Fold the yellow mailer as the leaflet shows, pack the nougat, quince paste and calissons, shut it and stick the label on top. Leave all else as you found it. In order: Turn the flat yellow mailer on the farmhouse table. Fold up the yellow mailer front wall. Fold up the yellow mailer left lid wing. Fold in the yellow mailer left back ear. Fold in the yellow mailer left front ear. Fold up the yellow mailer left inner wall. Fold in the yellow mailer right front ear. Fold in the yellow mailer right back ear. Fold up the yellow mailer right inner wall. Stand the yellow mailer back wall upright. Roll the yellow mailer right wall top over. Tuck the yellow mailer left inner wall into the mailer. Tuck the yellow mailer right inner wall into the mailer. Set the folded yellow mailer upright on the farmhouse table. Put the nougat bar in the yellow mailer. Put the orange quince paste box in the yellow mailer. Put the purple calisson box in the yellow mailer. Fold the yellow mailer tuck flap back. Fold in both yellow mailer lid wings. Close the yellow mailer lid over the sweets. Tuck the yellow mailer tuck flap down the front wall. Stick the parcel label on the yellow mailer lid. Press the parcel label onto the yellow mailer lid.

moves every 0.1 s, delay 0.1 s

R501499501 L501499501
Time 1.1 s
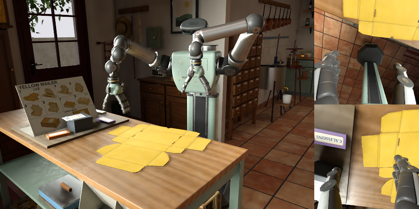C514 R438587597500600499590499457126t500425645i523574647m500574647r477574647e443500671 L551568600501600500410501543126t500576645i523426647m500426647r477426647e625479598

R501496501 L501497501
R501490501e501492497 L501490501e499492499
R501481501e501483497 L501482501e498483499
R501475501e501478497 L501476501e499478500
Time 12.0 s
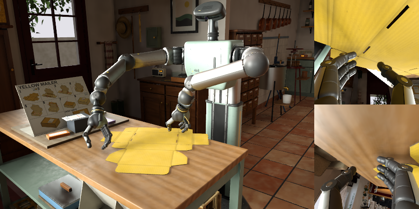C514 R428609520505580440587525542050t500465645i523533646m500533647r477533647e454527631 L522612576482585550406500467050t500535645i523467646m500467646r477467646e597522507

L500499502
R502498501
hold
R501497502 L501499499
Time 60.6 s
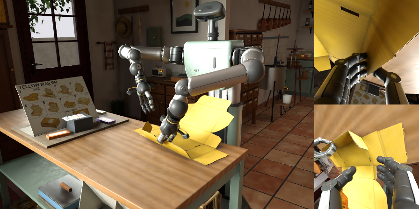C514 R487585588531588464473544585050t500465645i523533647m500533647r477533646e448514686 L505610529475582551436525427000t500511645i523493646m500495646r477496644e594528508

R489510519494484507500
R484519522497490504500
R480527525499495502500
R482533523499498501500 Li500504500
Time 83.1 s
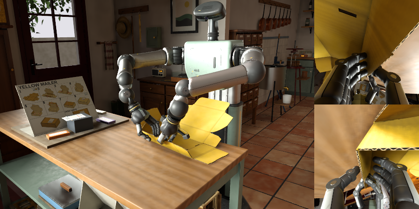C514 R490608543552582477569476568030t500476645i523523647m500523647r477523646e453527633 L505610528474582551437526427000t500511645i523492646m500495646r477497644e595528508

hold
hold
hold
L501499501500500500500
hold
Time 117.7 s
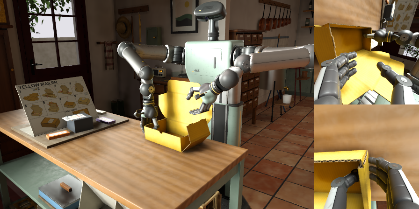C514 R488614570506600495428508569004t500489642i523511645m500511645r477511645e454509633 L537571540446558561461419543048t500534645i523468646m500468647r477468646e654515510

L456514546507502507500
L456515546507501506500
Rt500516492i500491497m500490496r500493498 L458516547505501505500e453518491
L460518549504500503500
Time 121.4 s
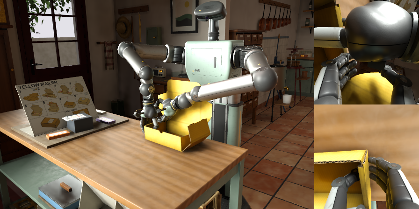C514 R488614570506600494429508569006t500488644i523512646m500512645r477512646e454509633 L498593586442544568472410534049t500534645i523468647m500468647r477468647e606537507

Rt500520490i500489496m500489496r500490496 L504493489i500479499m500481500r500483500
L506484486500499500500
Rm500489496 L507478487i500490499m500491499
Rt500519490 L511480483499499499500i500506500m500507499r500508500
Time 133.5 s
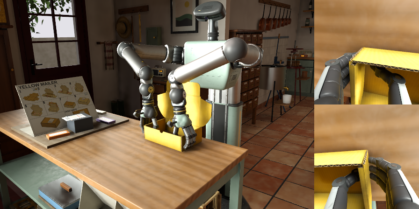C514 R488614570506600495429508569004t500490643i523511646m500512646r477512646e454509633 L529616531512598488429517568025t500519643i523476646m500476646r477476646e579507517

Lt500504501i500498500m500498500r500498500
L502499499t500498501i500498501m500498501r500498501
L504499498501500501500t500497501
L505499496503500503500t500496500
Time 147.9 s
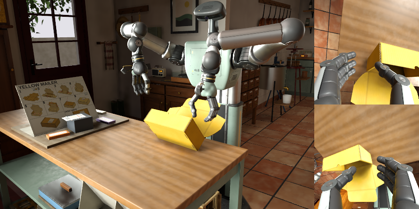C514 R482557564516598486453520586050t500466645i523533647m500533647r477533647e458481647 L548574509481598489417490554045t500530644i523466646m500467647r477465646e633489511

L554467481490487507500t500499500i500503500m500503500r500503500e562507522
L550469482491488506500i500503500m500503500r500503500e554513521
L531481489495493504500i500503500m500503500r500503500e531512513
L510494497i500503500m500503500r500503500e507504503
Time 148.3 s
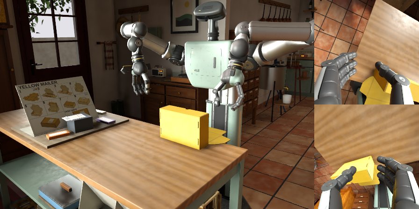C514 R482557564516598486453520586050t500466645i523533647m500533647r477533647e458481647 L570560499473592471409486540043t500530645i523468647m500469647r477468647e662493519

Li500503500r500503500
hold
hold
R502499502500500500500
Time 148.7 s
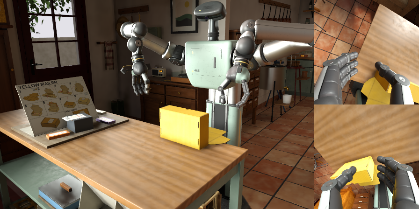C514 R481557563516598486453520586050t500466645i523533647m500533647r477533647e458481647 L572558498473591470409486538040t500530645i523472647m500472647r477471647e665494520

hold
L501498502
hold
hold
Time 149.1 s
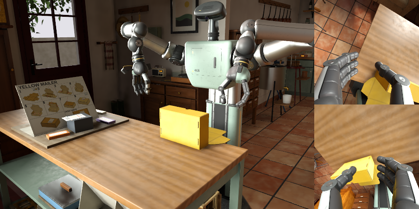C514 R482557564516598487453519586050t500466645i523533647m500533647r477533647e458481647 L573558498473591469409486538040t500530645i523472647m500472647r477472647e665494520

hold
hold
R500497502 L501497502
R500491501e501492498 L501492502e498491499
R500483501e501484498 L500484501e498482499
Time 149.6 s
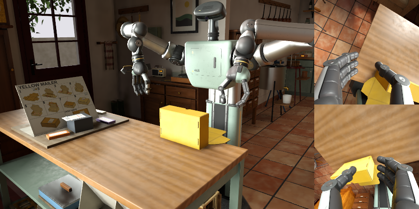C514 R482556564516598487453519586050t500466645i523533647m500533647r477533647e458481647 L573558498473591469409486538040t500530645i523472647m500472647r477472647e665494520

R500477502e501479498 L500477501e497477499
R500474502e501477499 L500473502e497476499
R500473502e502476498 L500472502e497475499
R501476502e501478498 L500475501e497477499
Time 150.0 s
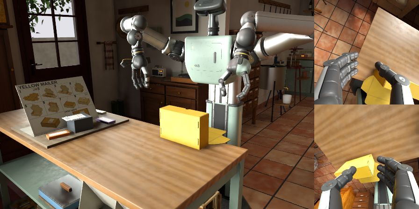C514 R481547564516598486453519586050t500466645i523533647m500533647r477533647e458472647 L573549498473591469409486538040t500530645i523472647m500472647r477472647e665486521

R501478501e501479498 L500478501e498478499
R500480501e500480498 L500480501e498478499
R500480502e500480498 L500479502e498478499
R500481502e500481498 L500480502e498479499
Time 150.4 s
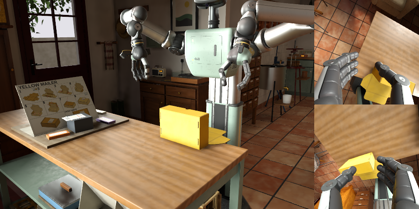C514 R482537563516598487453519586050t500466645i523533647m500533647r477533647e458463647 L573539498473591469409486538040t500530645i523472647m500472647r477472647e665476521

R500488502e499486497 L500487502e498484498
hold
R500499501
hold
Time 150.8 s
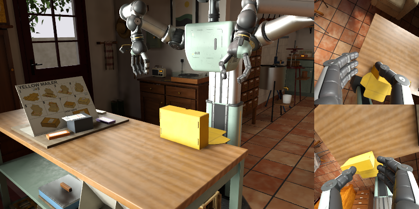C514 R482532564516598487453519586050t500466645i523533647m500533647r477533647e458456647 L573533498473591469409486538040t500530645i523472647m500472647r477472647e665469520

hold
hold
L500505509507507504500
L498511515514514507500
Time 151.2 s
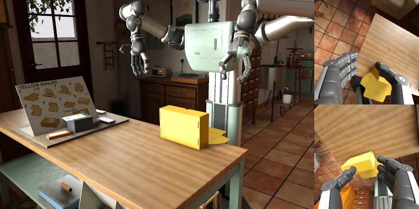C514 R482532563516598487453519586050t500466645i523533647m500533647r477533647e458457647 L573533498473591469409486538040t500530645i523472647m500472647r477472647e665470520

L498512515517517509500
L498512515517517510500
L497513516517516511500
L496514518517515512500
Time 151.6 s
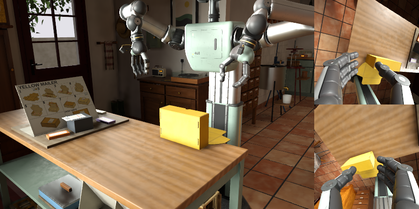C514 R482532563516598487453519586050t500466645i523533647m500533647r477533647e458457647 L572539505458591500422465552040t500530645i523472646m500472647r477472647e673481522

L496515519518513513500
L496515519518511514500
L497516518518508515500
L497517519518506516500
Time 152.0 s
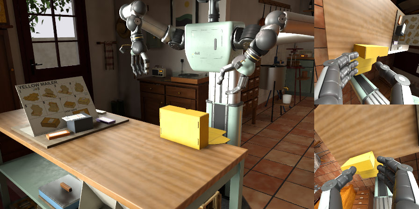C514 R482532564516598487453519586050t500466645i523533647m500533647r477533647e458457647 L570546514446577533442437552040t500530645i523472646m500472647r477472647e677490524

L497517521518503517500
L496518522518501517500
L496519523516497517500
L497520524515493518500
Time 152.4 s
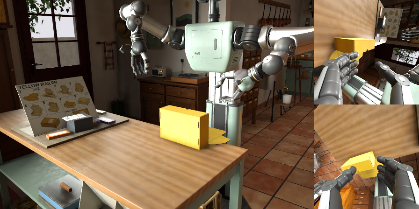C514 R482532563516598487453519586050t500466645i523533647m500533647r477533647e458457647 L568553523433549555463413533040t500530645i523472646m500472647r477472647e681497527

L497520525514489518500
L496520527513486516500
L496521529510483515500
L495520529507480513500
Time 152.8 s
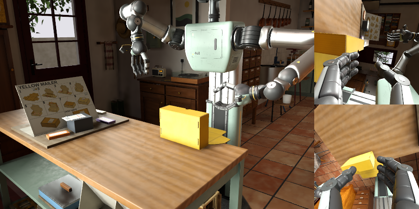C514 R482532564516598487453519586050t500466645i523533647m500533647r477533647e458457647 L566562533416518552484402509040t500530645i523472646m500472647r477472647e685502532

L494519529504478509500e490507491
L494519530502476506500e483516486
L494520529500475505500e480530486
L492521528500475503500e476545489
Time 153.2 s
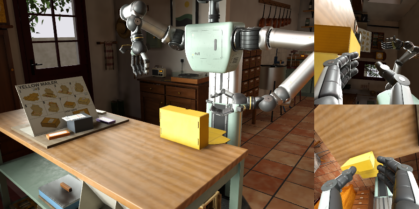C514 R482532564516598487453519586050t500466645i523533647m500533647r477533647e458457647 L564570544403503524497400500040t500530645i523472646m500472647r477472647e682505529

L486530524500478502500e472557491
L482534518500482501500e470561494
L487524510
L495508505501497500500
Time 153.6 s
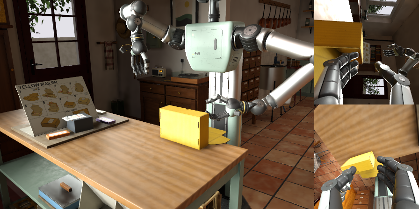C514 R482532564516598487453519586050t500466645i523533647m500533647r477533647e458457647 L559580551400500500500400501040t500530645i523472646m500472647r477472647e672522525

hold
hold
hold
hold
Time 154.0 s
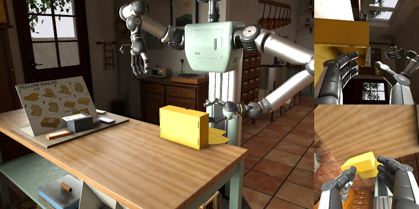C514 R482532564516598487453519586050t500466645i523533647m500533647r477533647e458457647 L558582552400500497500400500040t500530645i523472646m500472647r477472647e670526525

L499500500
L498500500
hold
hold
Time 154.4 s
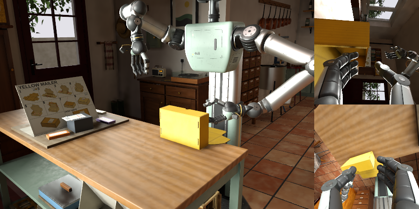C514 R482532564516598487453519586050t500466645i523533647m500533647r477533647e458457647 L558582552400500497500400500040t500530645i523472646m500472647r477472647e670526525

hold
L485499501
L470499500
L464498499
L466498499500500500500
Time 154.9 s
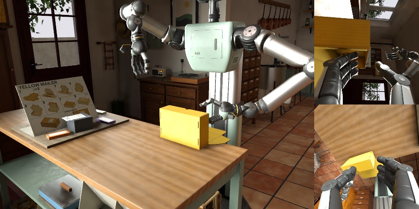C514 R482532564516598487453519586050t500466645i523533647m500533647r477533647e458457647 L551582552400500497500400500040t500530645i523472646m500472647r477472647e666529523

L471498500
L478499500
L487499501
hold
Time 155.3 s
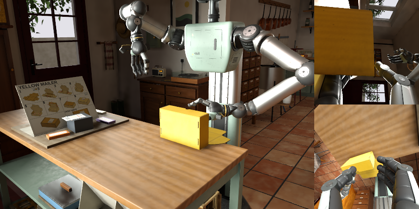C514 R481532563516598487453519586050t500466645i523533647m500533647r477533647e458457647 L539582551400499497501400500040t500530645i523472646m500472647r477472647e658535521

hold
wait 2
L500499501t500498500i500502500m500502500r500502500
Lt500495500i500505500m500505500r500505500
Lm500505500
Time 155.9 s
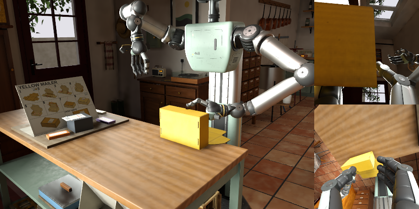C514 R482532564516598487453519586050t500466645i523533647m500533647r477533647e458457647 L537582551400500497500400500040t500529645i523472646m500472647r477472647e657535521

Lt500495500i500505500m500505500r500505500
Lt500495500i500505500m500505500r500505500
Lt500495500i500505500m500505500r500505500
Lt500495500i500505500m500505500r500505500
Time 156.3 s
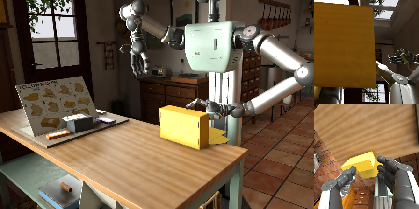C514 R482532564516598487453519586050t500466645i523533647m500533647r477533647e458457647 L537582551400500497500400500029t500524645i523478646m500478647r477478646e657535521

Lt500495500i500505500m500505500r500505500
Lt500495500i500505500m500505500r500505500
Lt500495500i500505500m500506500r500505500
Lt500495500i500505500m500506500r500505500
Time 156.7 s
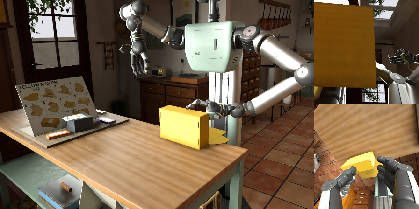C514 R482532564516598487453519586050t500466645i523533647m500533647r477533647e458457647 L537582551400500497500400500017t500519645i523484647m500484647r477483647e657535521

Lt500495500i500505500m500506500r500505500
Lt500495500i500505500m500506500r500505500
Lt500495500i500505500m500506500r500505500
Lt500495500i500505500m500503500r500505500
